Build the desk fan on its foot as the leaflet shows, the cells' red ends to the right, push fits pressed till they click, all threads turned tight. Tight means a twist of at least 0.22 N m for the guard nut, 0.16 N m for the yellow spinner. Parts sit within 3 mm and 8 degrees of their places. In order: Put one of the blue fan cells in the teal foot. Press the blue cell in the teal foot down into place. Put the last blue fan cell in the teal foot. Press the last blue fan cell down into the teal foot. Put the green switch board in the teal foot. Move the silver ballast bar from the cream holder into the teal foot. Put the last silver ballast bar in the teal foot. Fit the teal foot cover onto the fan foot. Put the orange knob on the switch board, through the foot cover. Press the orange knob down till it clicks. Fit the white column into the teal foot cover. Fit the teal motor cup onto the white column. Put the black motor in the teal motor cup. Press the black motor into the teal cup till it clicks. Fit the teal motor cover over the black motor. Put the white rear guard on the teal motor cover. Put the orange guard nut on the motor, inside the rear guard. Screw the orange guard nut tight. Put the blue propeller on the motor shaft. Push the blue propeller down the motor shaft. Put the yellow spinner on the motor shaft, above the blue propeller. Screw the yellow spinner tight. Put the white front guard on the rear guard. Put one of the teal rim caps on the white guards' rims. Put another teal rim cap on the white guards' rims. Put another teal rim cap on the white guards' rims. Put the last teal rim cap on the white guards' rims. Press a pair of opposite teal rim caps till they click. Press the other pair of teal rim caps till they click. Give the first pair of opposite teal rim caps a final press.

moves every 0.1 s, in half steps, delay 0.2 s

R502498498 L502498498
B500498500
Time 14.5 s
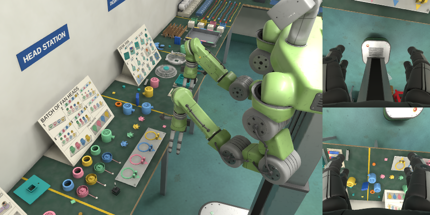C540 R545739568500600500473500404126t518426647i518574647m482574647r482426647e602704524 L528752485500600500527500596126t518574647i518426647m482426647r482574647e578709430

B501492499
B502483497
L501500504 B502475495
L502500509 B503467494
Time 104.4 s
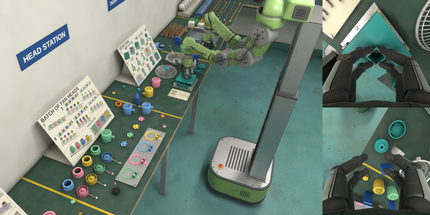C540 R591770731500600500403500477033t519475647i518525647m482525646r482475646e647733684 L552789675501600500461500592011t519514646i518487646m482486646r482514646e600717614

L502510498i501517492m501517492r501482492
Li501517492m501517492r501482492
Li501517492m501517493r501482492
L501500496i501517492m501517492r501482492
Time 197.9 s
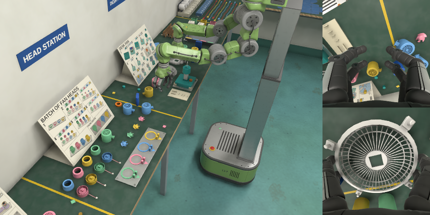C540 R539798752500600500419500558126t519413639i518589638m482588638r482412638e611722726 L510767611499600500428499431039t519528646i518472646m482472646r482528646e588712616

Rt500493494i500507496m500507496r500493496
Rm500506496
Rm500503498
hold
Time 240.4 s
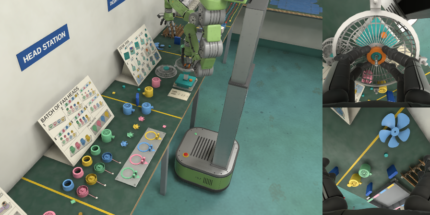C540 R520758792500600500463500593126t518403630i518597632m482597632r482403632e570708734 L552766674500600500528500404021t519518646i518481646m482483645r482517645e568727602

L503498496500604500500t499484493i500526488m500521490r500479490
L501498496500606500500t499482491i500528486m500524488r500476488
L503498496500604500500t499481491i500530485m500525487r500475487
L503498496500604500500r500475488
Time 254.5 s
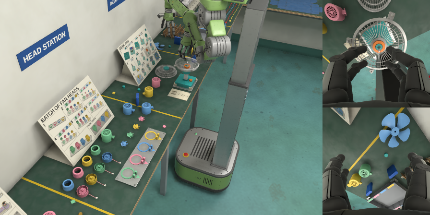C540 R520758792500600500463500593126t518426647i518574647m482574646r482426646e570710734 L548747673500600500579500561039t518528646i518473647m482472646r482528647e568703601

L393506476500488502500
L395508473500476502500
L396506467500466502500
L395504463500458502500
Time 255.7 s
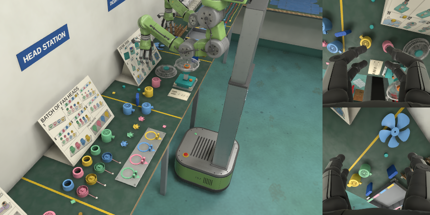C540 R520758792500600500463500593126t518426647i518574647m482574646r482426646e570710734 L481746652501600500517500599039t518528646i518473647m482472646r482528647e545702613

L451514460500476502500
L471518474500486502500
L489512485500492502500
L497502495
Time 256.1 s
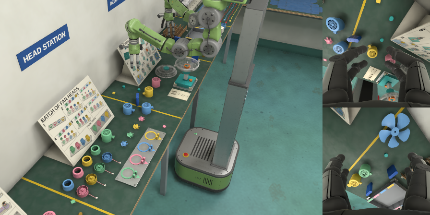C540 R520758792500600500463500593126t518426647i518574647m482574646r482426646e570710734 L465747641501600500491500600039t518528646i518473647m482472646r482528647e535703613

hold
hold
hold
hold
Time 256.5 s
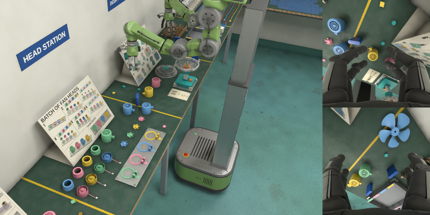C540 R520758792500600500463500593126t518426647i518574647m482574646r482426646e570710734 L463749639500600500487500599039t518528646i518473647m482472646r482528647e534703612

R500502498e498500502 L503502496e498500502
R502512498e498512502 L503514496e498512502
R503526496e498524502 L502530498e498526502
R503538496e500530500 L500540498e498534502
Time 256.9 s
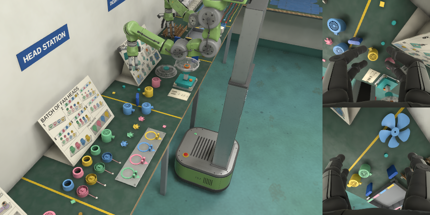C540 R520758792500600500463500593126t518426647i518574647m482574646r482426646e570710734 L464749639500600500487500599039t518528646i518473647m482472646r482528647e534703612

R500536498e498528500 L500534498e498530502
R500526498e498526502 L500526498e498526502
R500522498e498526502 L502526498e498528502
R502526498e498528502 L502528498e498530502
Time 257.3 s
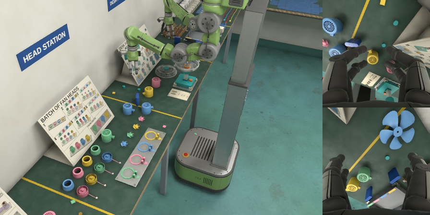C540 R520767792500600500463500593126t518426647i518574647m482574646r482426646e570716733 L463758639500600500487500599039t518528646i518473647m482472646r482528647e534710612

R502528498e498528502 L502528498e498530502
R500526498e498526502 L502528498e496530501
R500524498e496526501 L500524498e496528501
R502526498e498528502 L500526498e496528501
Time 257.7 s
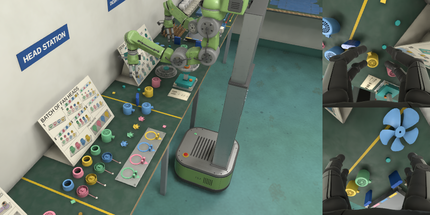C540 R520773792500600500463500593126t518426647i518574647m482574646r482426646e570722734 L464764639500600500487500599039t518528646i518473647m482472646r482528647e535716612

R503528496e498528502 L503530496e498530502
R501526496e498526502 L503528496e498528502
R500522498e496526501 L502526498e498526502
R502516498e495526503 L502518498e495522503
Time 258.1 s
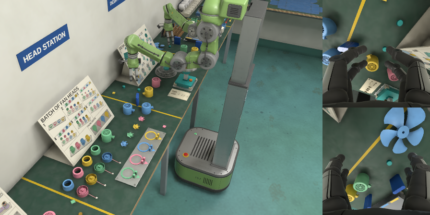C540 R520779792500600500463500593126t518426647i518574647m482574646r482426646e570729733 L464770639500600500487500599039t518528646i518473647m482472646r482528647e534723612

hold
Re495502503 Le495502503
L500498498
hold
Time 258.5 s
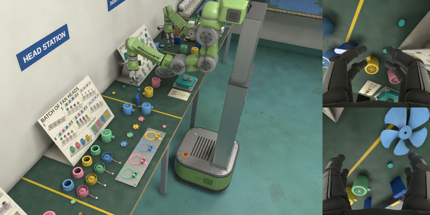C540 R520783792500600500463500593126t518426647i518574647m482574646r482426646e570734734 L464774639500600500487500599039t518528646i518473647m482472646r482528647e534727612

hold
R500490498500484502500t500505500i500494500m500494500r500506500
R500482498500466502500t500511500i500489500m500489500r500512500
R502478498497454504500t500511500i500488500m500488500r500512500
R502478498497448504500t500509500i500489500m500489500r500511500
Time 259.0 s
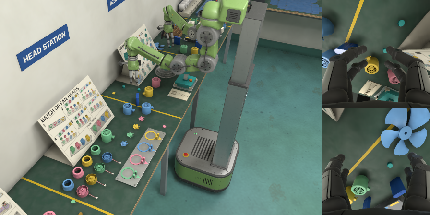C540 R520782792499600500459500591126t518427647i518573647m482573647r482427647e570734734 L464774639500600500487500599039t518528646i518473647m482472646r482528647e534727612

R502478500497444504500t500506500i500489500m500489500r500512500
R502478500497442504500t500505500i500489500m500489500r500512500
R502478502495442503500t500506499i500489500m500489500r500512500
R502480502496442501500t500507499i500489500m500489500r500512500
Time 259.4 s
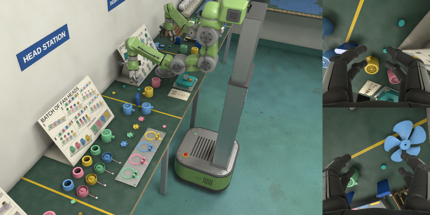C540 R520777792497600497427500569101t518440647i518558647m482558647r482443647e570732735 L464774639500600500487500599039t518528646i518473647m482472646r482528647e534727612

R502482502496442501500t500508500i500489500m500489500r500512500
R500482502496440501500t500508500i500489500m500489500r500512500
R499480504496440501500t500509500i500488500m500488500r500512500
R501482504496442501500t500509500i500488500m500488500r500511500
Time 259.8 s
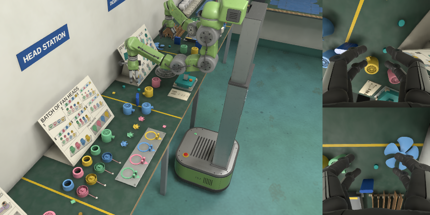C540 R520774793498600493405500531079t518449647i518544647m482544647r482458647e569728738 L464774639500600500487500599039t518528646i518473647m482472646r482528647e534727612

R501482504496442499500t500509500i500495500m500494500r500505500
R499484504496442499500t500511500i500495500m500495500r500504500
R499486504496442499500t500512500i500496500m500496500
R499484506496442497500t500502500i500494499m500495499r500505499
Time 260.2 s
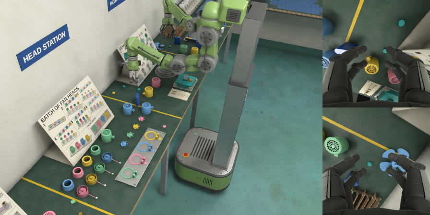C540 R520770794501599489401500486056t518460647i518532647m482532647r482470647e566722741 L464774639500600500487500599039t518528646i518473647m482472646r482528647e534727612

R498486508496442497500t500505498i500487497m500487497r500512497
R498486510496442497500t500501500i500499500m500499500r500501500
R498490508496442497500t500507499i500494499m500494499r500505499
R498490508496442497500t500502501i500506501m500506501r500494501
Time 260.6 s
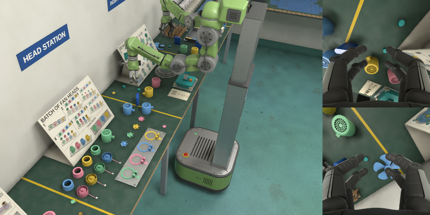C540 R520767796508599488417500444041t518468646i518525646m482526646r482475646e563715744 L464774639500600500487500599039t518528646i518473647m482472646r482528647e534727612

R498490508499442496500m500504501
R496492509499440496500r500495501
R496494507499442496500
R496494509499442496500
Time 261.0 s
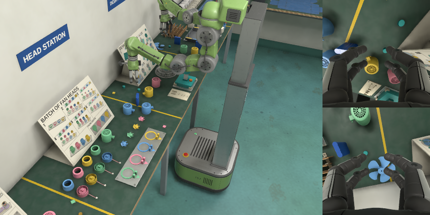C540 R519765799516598490449500414037t518472646i518526646m482526646r482474646e559709746 L464774639500600500487500599039t518528646i518473647m482472646r482528647e534727612

R496494509501442496500
R496494507501442496500
R496496507501442496500
R494496509501442496500
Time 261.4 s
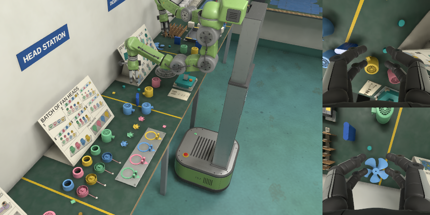C540 R518765802522598498492500400040t518472647i518528646m482527647r482472646e556705745 L464774639500600500487500599039t518528646i518473647m482472646r482528647e534727612

R494496507503442496500
R493496507503442496500
R493498507503442495500
R493496507503442496500
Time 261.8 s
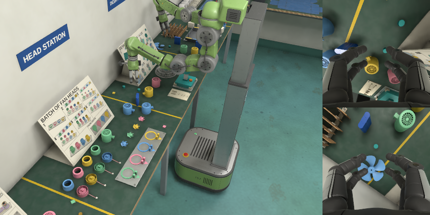C540 R517764804524597507531500405040t518472647i518528646m482527647r482472646e556706743 L464774639500600500487500599039t518528646i518473647m482472646r482528647e534727612

R493498507505442497500
R491498506505442497500
R491500504505442497500
R489500504504442499500
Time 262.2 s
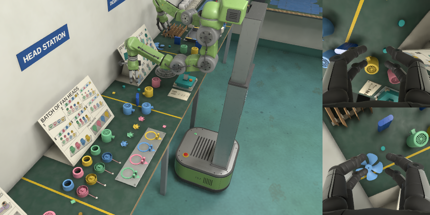C540 R514764807520596521573500432040t518472647i518528646m482527647r482472646e557709739 L464774639500600500487500599039t518528646i518473647m482472646r482528647e534727612

R489500504504442499500
R489500504504442499500
R487502502506442499500
R485504501506442501500
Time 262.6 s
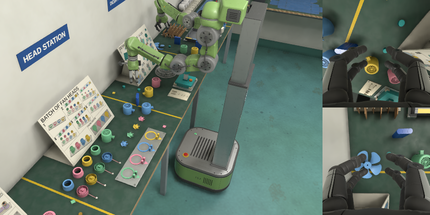C540 R511764809510595531595500470040t518472647i518528646m482527647r482472646e560713736 L464774639500600500487500599039t518528646i518473647m482472646r482528647e534727612

R485504501504442501500
R484504501504442501500
R484508499505442503500
R482518498505446503500
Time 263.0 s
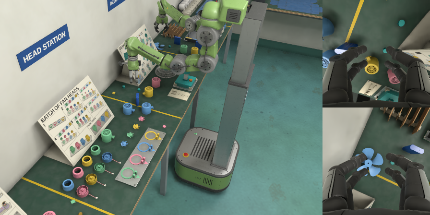C540 R507765810495593536599499515040t518472647i518528646m482527647r482472646e564718733 L464774639500600500487500599039t518528646i518473647m482472646r482528647e534727612

R472544498504466503500
R466574495500486502500
R473586494
R487580495
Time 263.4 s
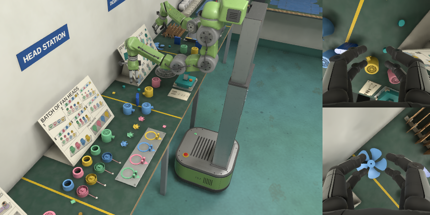C540 R502771810481592534587500549040t518472647i518528646m482527647r482472646e567721733 L464773639500600500487500599039t518528646i518473647m482472646r482528647e534727612

R497564495
R503544496
R504522499
hold
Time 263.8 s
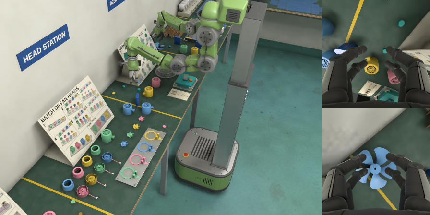C540 R497788809480592533586500551040t518472647i518528646m482527647r482472646e564724733 L463774639500600500487500599039t518528646i518473647m482472646r482528647e534727612

hold
hold
R495514497
R490526498502500498500
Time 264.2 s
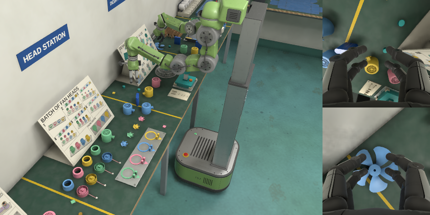C540 R498791809480592533586500551040t518472647i518528646m482527647r482472646e564725734 L464774639500600500487500599039t518528646i518473647m482472646r482528647e534727612

R494526499
R498520498
hold
R503500496
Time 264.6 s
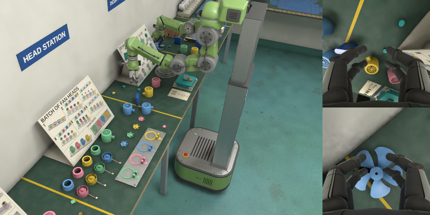C540 R496797810481592534586499551040t518472647i518528646m482527647r482472646e562724734 L463774639500600500487500599039t518528646i518473647m482472646r482528647e534727612

Rt500503500i500498500m500497500r500503500
Rt500509500i500492500m500491500r500508500
Rt500510500i500489500m500495500r500510500
Rt500505500i500496500m500494500r500505500
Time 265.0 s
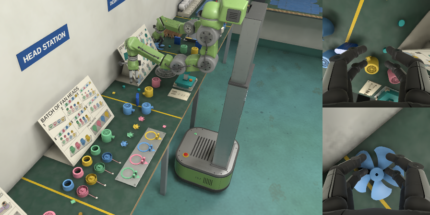C540 R496797809481592534586499551037t518474647i518527646m482526647r482473646e562724734 L464774639500600500487500599039t518528646i518473647m482472646r482528647e534727612

Rt500504500i500496500m500499500r500505500
Rt500502499i500498499m500494498r500504499
Rt500506498i500492498m500489497r500510497
Rt500509496i500487495m500483494r500515494
Rt500509497i500487495m500482494r500517494
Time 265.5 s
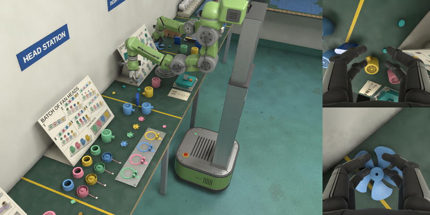C540 R496797809481592534586499551020t518483647i518519646m482522647r482479647e562724734 L464774639500600500487500599039t518528646i518473647m482472646r482528647e534727612

hold
Rt500502499i500497499m500483494
Rt500491503i500511505m500496500r500503500
Rr500504501
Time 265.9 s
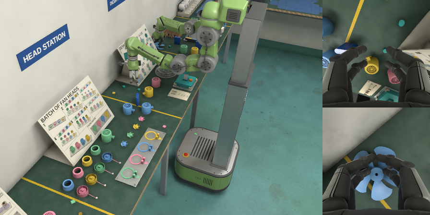C540 R496797809481592534586499551000t518491643i518507642m482520647r482480646e562724734 L464774639500600500487500599039t518528646i518473647m482472646r482528647e534727612

Rt500493503i500509504m500495500
Rm500493499r500506500
R502498498m500492498
R505484497m500491498r500507499
R510468492m500491497r500508498
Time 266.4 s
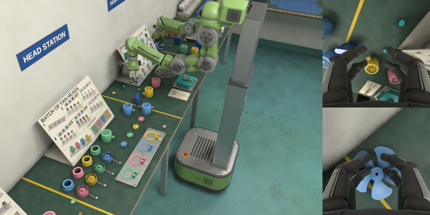C540 R496797809480592534586499551017t518483646i518516646m482521648r482480648e562724734 L464774639500600500487500599039t518528646i518473647m482472646r482528647e534727612

R531458476m500490497
R554462456r500509497
R569474440m500490496r500510496
R573484431496498499500m500489496r500511496 L503498496
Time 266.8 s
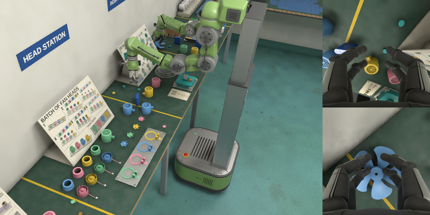C540 R499792807480592534586499551017t518483646i518516646m482520648r482479648e566727731 L463774639500600500487500599039t518528646i518473647m482472646r482528647e534727612

R568488426491490494500r500511496
R558486424484482489500m500488496r500512496
R549484418479476483500
R540482412475472481500m500487495r500513495
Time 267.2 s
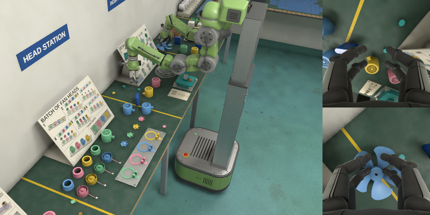C540 R514787792480593531584500554017t518483646i518516646m482520647r482480648e580735718 L464773639500600500487500599039t518528646i518473647m482472646r482528647e534727612

R527478407476472479500
R513474405478472477500m500486495r500514495
R497472404480474480500r500515495
R486472405483478482500m500485495
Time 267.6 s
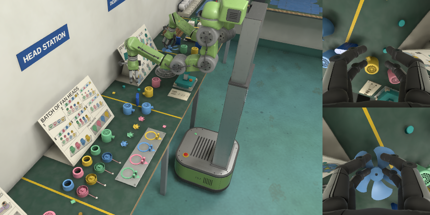C540 R522784776487598515574500567017t518483646i518517646m482520647r482480647e585734712 L464774639500600500487500599039t518528646i518473647m482472646r482528647e534727612

R476474405490486488500r500516494
R470476408m500484495
R472480417r500517494
R475482430m500483494r500517494
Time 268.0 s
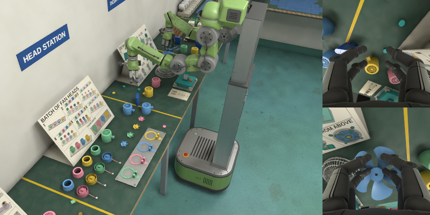C540 R521779755499600502561499579017t518483646i518517646m482520647r482480647e583729707 L464774639500600500487500599039t518528646i518473647m482472646r482528647e534727612

R486490446r500518494
R494494460m500482494
R500498480r500519493
R501498494m500481493
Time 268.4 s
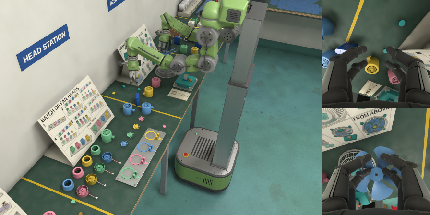C540 R515775737500600501560499580017t518483646i518517646m482520647r482480647e583728703 L464774639500600500487500599039t518528646i518473647m482472646r482528647e534727612

hold
Rm500480493r500520493
Rr500520492
Rm500479492r500521492
hold
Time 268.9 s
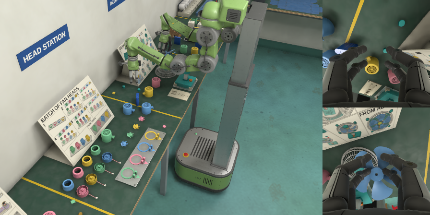C540 R515774734500600501560499580017t518483646i518517646m482520647r482481647e583728702 L464774639500600500487500599039t518528646i518473647m482472646r482528647e534727612

Rr500522492
Rm500478492
Rr500523491
Rm500477491
hold
R502496500r500524490 L502494498
R502484500m500476490e498482502 L502482498e498484500
R502468500e498464502 L502468500e498468502
R502454498m500475490r500525490e498454502 L502454500e498456502
R502446498e496452501 L502448498e498452502
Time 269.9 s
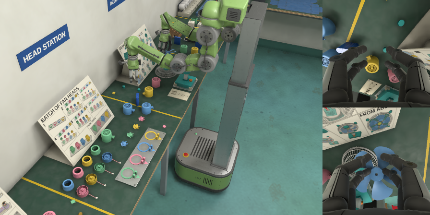C540 R514772735500600501560499580017t518483646i518517646m482520647r482481647e583727702 L464771639500600500487500599039t518528646i518473647m482472646r482528647e534726612

R502444498r500526489e495452503 L502446498e498452502
R502452500m500474489e496454501 L502452498e498454502
R502456500e498456502 L502456500e498456502
R500456500r500527488e496456501 L502456500e498456502
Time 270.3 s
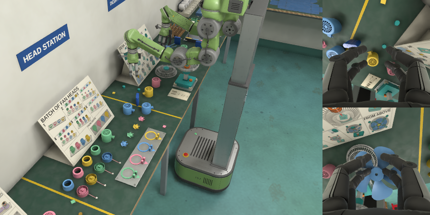C540 R515761734500600501560499580017t518483646i518517646m482519647r482481647e583716702 L464760639500600500487500599039t518528646i518473647m482472646r482528647e534716612

R502458498m500473488e498458502 L502458500e498458502
R502468498e498462500 L502466498e500464500
R502482498r500528488e498478502 L502482498e500478500
Rm500472487
